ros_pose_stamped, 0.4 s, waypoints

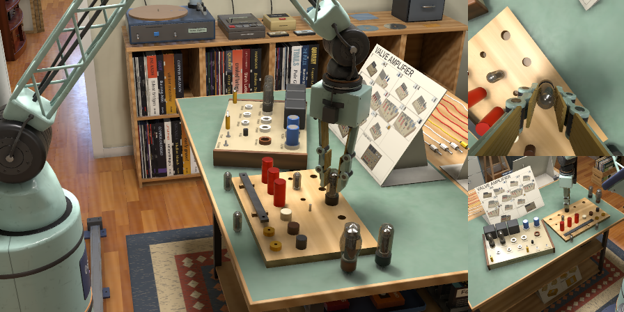R 754 -47 89, -1 0 -100, 69 -72 0, 29. Camera 233 -1270 809, 19 87 -45, 98 -22 0
pose: {position: {x: 0.7541, y: -0.0474, z: 0.0892}, orientation: {x: -0.928, y: -0.373, z: 0.003, w: 0.001}}
gripper: {position: 0.0294}

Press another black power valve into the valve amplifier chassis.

pose: {position: {x: 0.7541, y: -0.0475, z: 0.0892}, orientation: {x: -0.928, y: -0.373, z: -0.001, w: 0.003}}
gripper: {position: 0.0000}
